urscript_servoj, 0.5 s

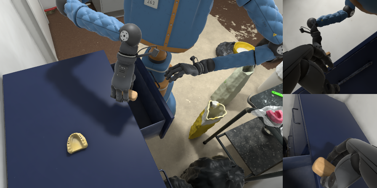R joints 74 15 -81 96 -137 87 -103, 511 5 1063, -10 4 -99, 100 2 -10, 31, tips 17 22 124, 26 70 125, 6 69 124, -15 69 121. L joints 30 61 -105 116 -108 -55 140, 276 134 947, 58 -58 -57, -40 40 -82, 40, tips 16 -19 123, 26 -75 124, 6 -75 125, -15 -75 121. Torso joints 492. Camera 840 150 1632, -52 -14 -85, -36 93 7
servoj([1.2861, 0.2667, -1.4070, 1.6733, -2.3912, 1.5104, -1.7945]) # right
rq_move(173) # right
set_thumb([0.017, 0.022, 0.124]) # right
set_index([0.026, 0.070, 0.125]) # right
set_middle([0.006, 0.069, 0.124]) # right
set_ring([-0.015, 0.069, 0.121]) # right
servoj([0.5171, 1.0701, -1.8374, 2.0200, -1.8840, -0.9544, 2.4375]) # left
rq_move(149) # left
set_thumb([0.016, -0.019, 0.123]) # left
set_index([0.026, -0.075, 0.124]) # left
set_middle([0.006, -0.075, 0.125]) # left
set_ring([-0.015, -0.075, 0.121]) # left
set_torso([0.492])

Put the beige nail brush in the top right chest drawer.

servoj([1.3099, 0.1798, -1.4306, 1.6696, -2.2891, 1.7095, -1.4250]) # right
rq_move(213) # right
set_thumb([0.018, 0.041, 0.119]) # right
set_index([0.025, 0.059, 0.123]) # right
set_middle([0.006, 0.064, 0.123]) # right
set_ring([-0.015, 0.066, 0.120]) # right
set_thumb([0.017, -0.018, 0.124]) # left
set_middle([0.006, -0.076, 0.125]) # left
